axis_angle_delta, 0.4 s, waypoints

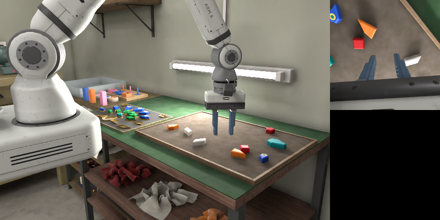R 517 -178 68, 0 1 -100, -82 57 0, 36. Base. Camera -53 -733 355, 53 81 -27, 83 -55 -3

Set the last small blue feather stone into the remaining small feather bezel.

position: 2.5 -12.6 -0.8; rotation: -0.70 -0.28 -0.66 0.7
base: 0.0 0.0 0.0
